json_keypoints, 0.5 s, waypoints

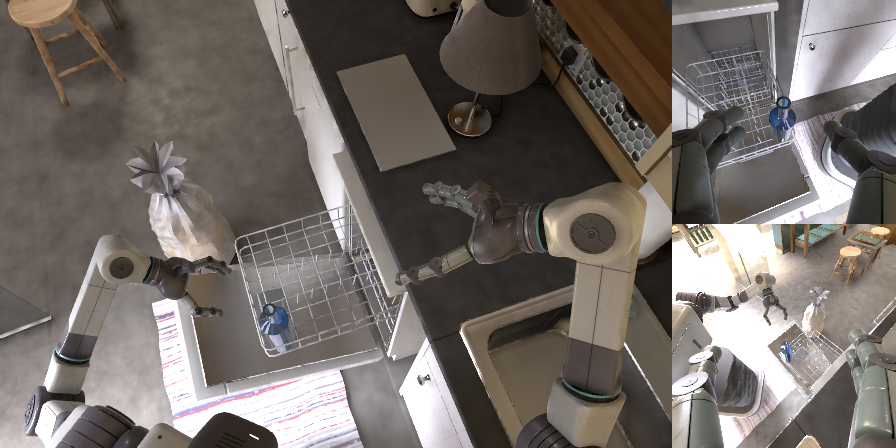R 569 -89 1332, -10 79 -60, 99 9 -5, 126, tips 0 -75 146, 12 74 147, -12 74 147. L 464 303 881, 30 -66 -69, -91 -42 0, 81, tips 0 50 145, 12 -49 147, -12 -49 147. Camera 226 -138 1991, 41 22 -89, 45 -89 -2
{"right": {"points": [581.8, -184.0, 1403.7, 496.6, -95.4, 1335.6, 641.9, -81.8, 1328.4], "thumb": [0.0, -74.9, 145.6], "index": [11.5, 73.6, 146.7], "middle": [-11.5, 73.6, 146.7]}, "left": {"points": [428.1, 382.1, 963.4, 418.3, 281.6, 881.1, 510.3, 323.7, 880.9], "thumb": [0.0, 49.7, 145.4], "index": [11.5, -48.6, 146.8], "middle": [-11.5, -48.6, 146.8]}}

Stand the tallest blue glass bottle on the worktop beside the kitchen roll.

{"right": {"points": [584.1, -183.2, 1326.1, 498.4, -94.7, 1258.5, 643.6, -81.1, 1250.1]}, "left": {"points": [429.6, 382.2, 886.4, 419.3, 281.6, 804.3, 511.4, 324.0, 803.5], "thumb": [0.0, 49.6, 145.5], "index": [11.5, -48.5, 146.8], "middle": [-11.5, -48.5, 146.8]}}
